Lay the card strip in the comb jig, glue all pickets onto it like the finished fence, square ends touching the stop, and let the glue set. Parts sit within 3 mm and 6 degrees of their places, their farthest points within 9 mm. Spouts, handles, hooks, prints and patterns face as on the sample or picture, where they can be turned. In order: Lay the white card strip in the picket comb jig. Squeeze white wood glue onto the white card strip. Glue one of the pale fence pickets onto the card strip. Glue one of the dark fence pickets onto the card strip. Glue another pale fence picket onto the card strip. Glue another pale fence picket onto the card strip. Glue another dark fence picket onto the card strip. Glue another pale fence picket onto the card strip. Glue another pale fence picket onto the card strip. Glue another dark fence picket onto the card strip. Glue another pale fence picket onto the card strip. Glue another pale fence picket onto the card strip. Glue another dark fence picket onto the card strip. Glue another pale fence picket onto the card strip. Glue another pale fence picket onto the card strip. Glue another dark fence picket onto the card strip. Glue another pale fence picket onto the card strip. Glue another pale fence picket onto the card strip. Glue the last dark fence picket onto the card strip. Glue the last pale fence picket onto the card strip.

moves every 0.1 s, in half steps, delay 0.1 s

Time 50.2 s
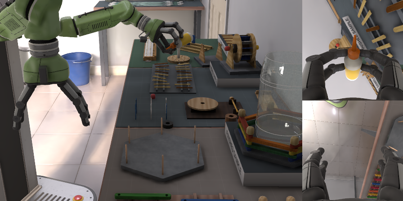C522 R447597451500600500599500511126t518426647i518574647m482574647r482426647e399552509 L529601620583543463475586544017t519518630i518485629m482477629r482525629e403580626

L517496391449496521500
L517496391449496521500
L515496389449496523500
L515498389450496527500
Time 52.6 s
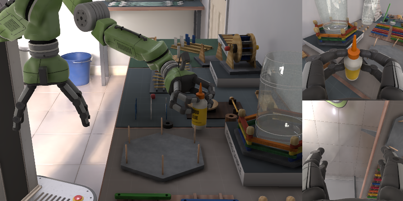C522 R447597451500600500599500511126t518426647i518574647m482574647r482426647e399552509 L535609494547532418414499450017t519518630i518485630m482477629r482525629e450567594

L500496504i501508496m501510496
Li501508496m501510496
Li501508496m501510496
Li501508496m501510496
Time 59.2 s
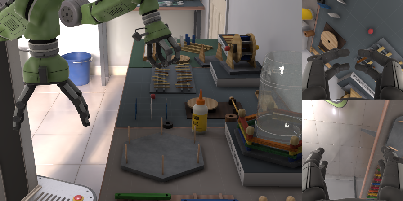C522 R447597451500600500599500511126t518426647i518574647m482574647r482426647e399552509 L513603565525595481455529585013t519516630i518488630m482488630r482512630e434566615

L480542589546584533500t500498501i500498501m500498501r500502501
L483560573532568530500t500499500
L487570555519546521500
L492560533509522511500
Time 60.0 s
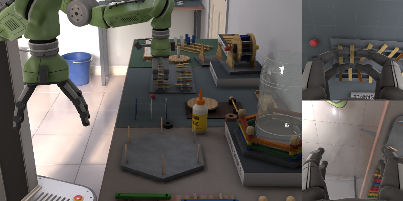C522 R447597451500600500599500511126t518426647i518574647m482574647r482426647e399552509 L509621583500600500501500600013t519514630i518486631m482486631r482514630e439566615

hold
hold
hold
L500500500
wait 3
L498512502
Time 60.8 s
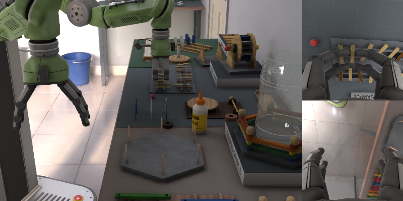C522 R447597451500600500599500511126t518426647i518574647m482574647r482426647e399552509 L509621583500600500501500600013t519514630i518486631m482486631r482514630e439566615

L498524502
L498528502
L498520500
L498512502
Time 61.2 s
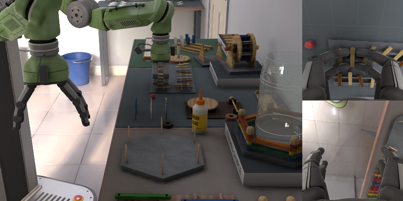C522 R447597451500600500599500511126t518426647i518574647m482574647r482426647e399552509 L509626583500600500501500600013t519514630i518486631m482486631r482514630e439568615

hold
hold
hold
hold
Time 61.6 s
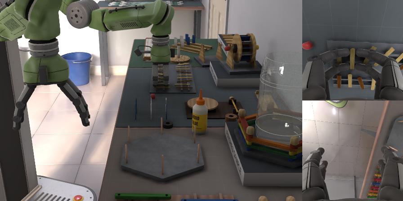C522 R447597451500600500599500511126t518426647i518574647m482574647r482426647e399552509 L509626583500600500501500600013t519514630i518486631m482486631r482514630e439568615

Lt500495500i500505500m500505500r500495500
hold
Lt500495500i500505500m500505500r500495500
Lt500499500m500502500r500498500
L498500500t500499499i500504498m500503498r500497498
Lt500498497i500506496m500506496r500494496
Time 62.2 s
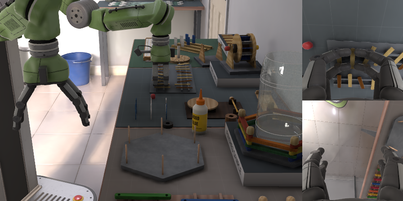C522 R447597451500600500599500511126t518426647i518574647m482574647r482426647e399552509 L509626583500600500501500600005t519511631i518489631m482489631r482511631e439568615

L498494502
L498482504
L495470518i500505497m500505497
L491460543
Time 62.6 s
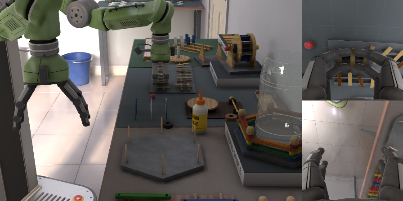C522 R447597451500600500599500511126t518426647i518574647m482574647r482426647e399552509 L509623584500600500501500600005t519511630i518490631m482489631r482511631e438567616

L486460571
L484468595
L481478609
L481486613
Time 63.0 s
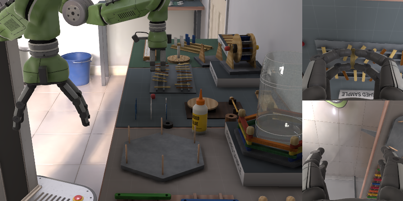C522 R447597451500600500599500511126t518426647i518574647m482574647r482426647e399552509 L506616601500600500501500600005t519511630i518490631m482489631r482511631e432567622

L481490611e474510528
L481494613e475512524
L479498614e479508521
L481498613e483506519
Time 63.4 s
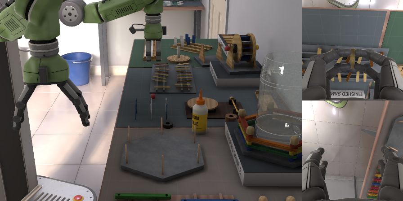C522 R447597451500600500599500511126t518426647i518574647m482574647r482426647e399552509 L502615625500600499501501600005t519511630i518490631m482489631r482511631e426569628

L481498613
L479500614
L479502614
L481504613
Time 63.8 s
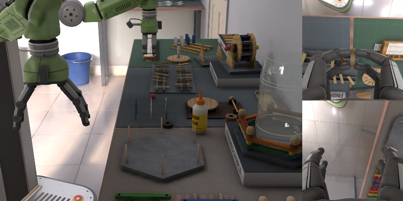C522 R447597451500600500599500511126t518426647i518574647m482574647r482426647e399552509 L498615648500600499501501600005t519511630i518490631m482489631r482511631e425570631

L483508609
L482512601
L485514581
L491516553
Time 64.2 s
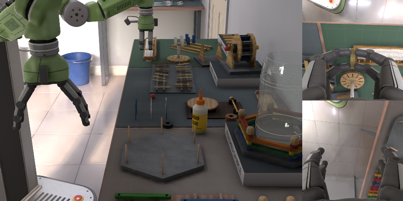C522 R447597451500600500599500511126t518426647i518574647m482574647r482426647e399552509 L494617668500600499501501600005t519511630i518490631m482489631r482511631e427571636

L496512528
L497508510
hold
hold
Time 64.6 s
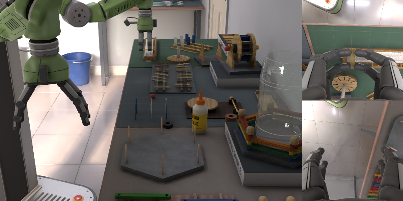C522 R447597451500600500599500511126t518426647i518574647m482574647r482426647e399552509 L494619672500600500501500600005t519511630i518490631m482489631r482511631e427572637

hold
L502514500
L504528502500498500500
L504530502
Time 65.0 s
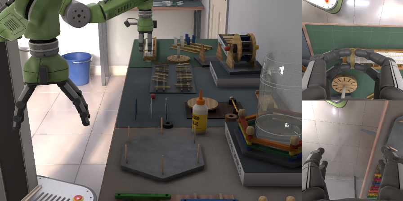C522 R447597451500600500599500511126t518426647i518574647m482574647r482426647e399552509 L494622672500600500500500600005t519511630i518490631m482489631r482511631e427573637

L502522500
L504512500
L506504500t500498499m500506496
hold
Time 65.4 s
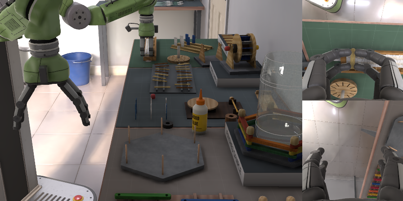C522 R447597451500600500599500511126t518426647i518574647m482574647r482426647e399552509 L496625672500600500500500600005t519511630i518490631m482489631r482511631e428574637

hold
hold
Lt500498499i500503498m500504497r500495497
Lt500499500i500501499m500501499r500498499
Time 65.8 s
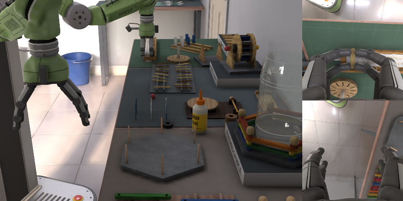C522 R447597451500600500599500511126t518426647i518574647m482574647r482426647e399552509 L496625672500600500500500600005t519511630i518490631m482489631r482511631e428574637

Lt500501500i500499500m500499500r500501500
Lt500502500
Lt500503500i500498500m500498500r500503500
Li500497500m500497500r500503500
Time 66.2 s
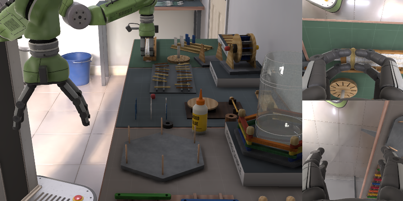C522 R447597451500600500599500511126t518426647i518574647m482574647r482426647e399552509 L496625672500600500500500600008t519513631i518489631m482489630r482512631e428574637

Lm500497501
Lm500497501
Lm500497501
L500490500
L502478496500498500500
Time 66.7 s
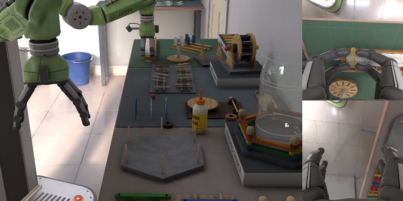C522 R447597451500600500599500511126t518426647i518574647m482574647r482426647e399552509 L496625672500600500500500600012t519514630i518486631m482486630r482514631e428574637

L510470473500496500500i500499500
L523468448500490500500m500501500
L533478424500480500500
L540488409500472500500
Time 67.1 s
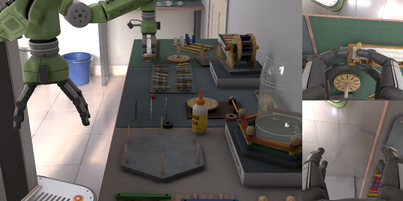C522 R447597451500600500599500511126t518426647i518574647m482574647r482426647e399552509 L500619665500600500494500600013t519514631i518486631m482485631r482514631e430571635

L542500407500472500500
L539504417498476500500
L526508440498484498500
L516510465
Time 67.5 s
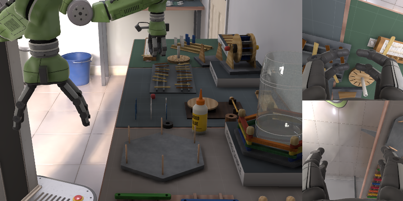C522 R447597451500600500599500511126t518426647i518574647m482574647r482426647e399552509 L508619646499600501476499597013t519514631i518486631m482486631r482514631e434569632

L505508486
L500502496
hold
hold
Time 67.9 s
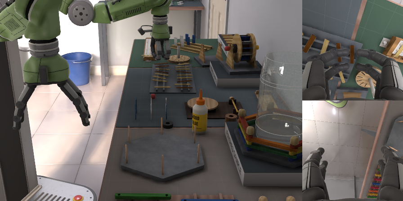C522 R447597451500600500599500511126t518426647i518574647m482574647r482426647e399552509 L509621643500600500475500597013t519514631i518486631m482486631r482514631e434569632

L498510500
L498522500
L498526500
L500522500500498500500
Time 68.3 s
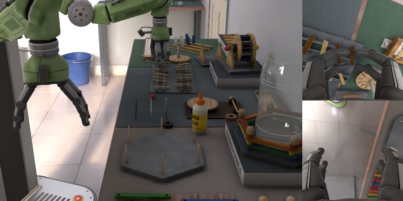C522 R447597451500600500599500511126t518426647i518574647m482574647r482426647e399552509 L509624643500600500475500597013t519514631i518486631m482486631r482514631e433571632

L500512500
hold
hold
Lt500497500i500503500m500503500r500497500
Lt500495500i500505500m500505500r500495500
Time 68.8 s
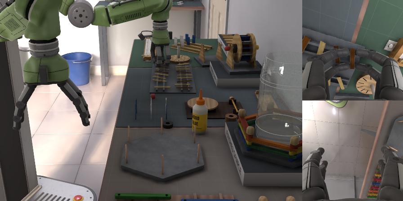C522 R447597451500600500599500511126t518426647i518574647m482574647r482426647e399552509 L509626643500600500474500597013t519514631i518486631m482486631r482514631e433571632

Li500505500m500505500r500495500
Lt500496500i500505500m500505500r500495500
Lt500501499i500501499m500501499r500498499
Lt500499498i500504497m500505497r500495497
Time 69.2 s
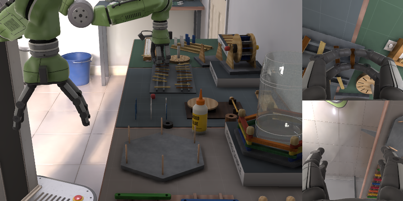C522 R447597451500600500599500511126t518426647i518574647m482574647r482426647e399552509 L510626643500600500474500597005t519510631i518489632m482489632r482510632e433571632

L498500502t500497497i500506496m500506495r500494495
L498490502i500505497m500506496r500494496
L496480504
L491468519500502500500t500497499
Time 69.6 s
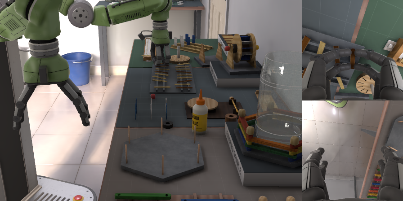C522 R447597451500600500599500511126t518426647i518574647m482574647r482426647e399552509 L509625643500600500474500597005t519511630i518489631m482489631r482511631e433570632

L482462537500506500500
L470466562500512500500
L461478581500520500500
L458490591500526500500
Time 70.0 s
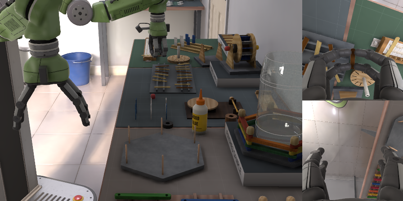C522 R447597451500600500599500511126t518426647i518574647m482574647r482426647e399552509 L505618652500600500480500598005t519511631i518489631m482489631r482511631e431569634

L458496593500528502500
L461500585500524502500
L466502572502518500500
L475506552502510500500
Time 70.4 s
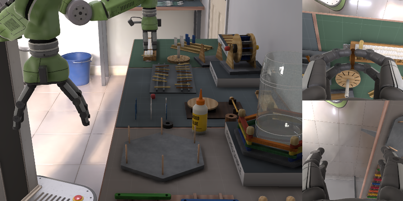C522 R447597451500600500599500511126t518426647i518574647m482574647r482426647e399552509 L497618670500600499498501600005t519511631i518489631m482489631r482511631e429570638

L484508531
L491504513
L496500504
hold
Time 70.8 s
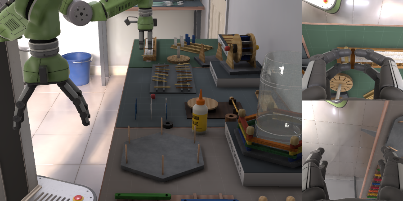C522 R447597451500600500599500511126t518426647i518574647m482574647r482426647e399552509 L494619676500600500501500600005t519511631i518489631m482489631r482511631e429571638

hold
L500516500
L502530500
L502530500
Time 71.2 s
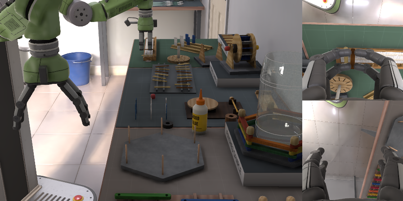C522 R447597451500600500599500511126t518426647i518574647m482574647r482426647e399552509 L494622676500600500501500600005t519511631i518489631m482489631r482511631e429572638

L502520500
L504512500
L506506500
L504502500
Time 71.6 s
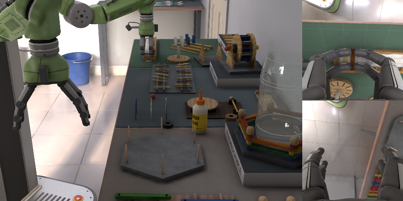C522 R447597451500600500599500511126t518426647i518574647m482574647r482426647e399552509 L496625676500600500501500600005t519511631i518489631m482489631r482511631e429573638

hold
hold
Lt500498498i500504498m500504498r500495497
Lt500499499i500501499m500501499r500498499
Lt500501500i500499500m500499500r500501500
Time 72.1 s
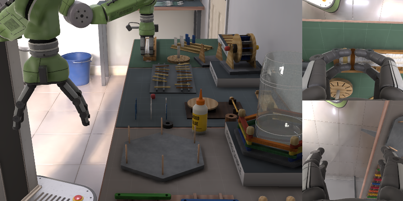C522 R447597451500600500599500511126t518426647i518574647m482574647r482426647e399552509 L496625676500600500501500600005t519511630i518489631m482489631r482511631e429573638

Lt500502500i500498500
Lt500503500i500497500m500497500r500503500
Lt500503500i500497500m500496500r500504500
Li500497500
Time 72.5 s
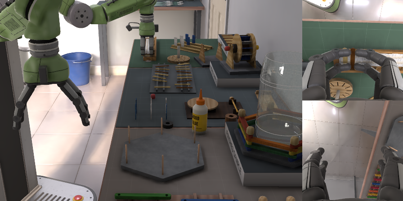C522 R447597451500600500599500511126t518426647i518574647m482574647r482426647e399552509 L496625676500600500501500600010t519513630i518488630m482488630r482512631e429573638

Lm500497501
L498498500
L498488500
L500476494
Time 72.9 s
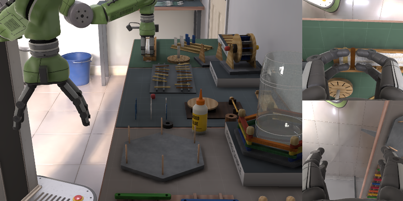C522 R447597451500600500599500511126t518426647i518574647m482574647r482426647e399552509 L496625676500600500501500600013t519515630i518486630m482485630r482515631e429573638

L504466470500502500500m500501500
L510464441500504500500
L515470413498512500500
L520476397498520500500
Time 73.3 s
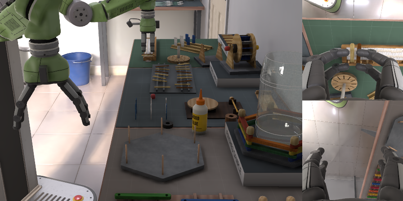C522 R447597451500600500599500511126t518426647i518574647m482574647r482426647e399552509 L498619668500600501503499600013t519515630i518485630m482486631r482515631e428570635

L521484388498526500500
L521492388500528500500
L521498388498528500500
L521498390498528500500
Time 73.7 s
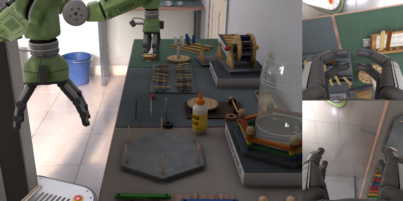C522 R447597451500600500599500511126t518426647i518574647m482574647r482426647e399552509 L502616645500600501521499598013t519515630i518485630m482486630r482515631e428569631

L521502388498528500500
L521508388498526500500
L522518394498522500500
L518526405498516498500
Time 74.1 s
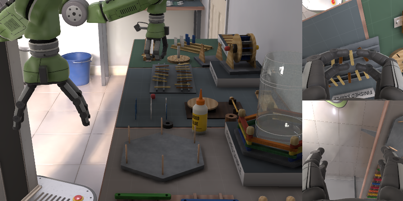C522 R447597451500600500599500511126t518426647i518574647m482574647r482426647e399552509 L507617622500600501539499592013t519515630i518485630m482486630r482515631e432569626

L512534433498508498500
L506536464
L501532488
L500522498
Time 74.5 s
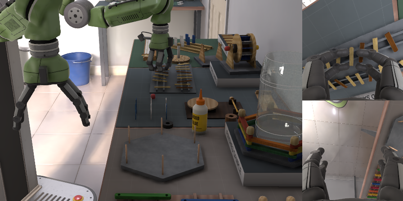C522 R447597451500600500599500511126t518426647i518574647m482574647r482426647e399552509 L509624609500600500544500590013t519515630i518485630m482486630r482515631e434571624

hold
hold
L498500502
hold
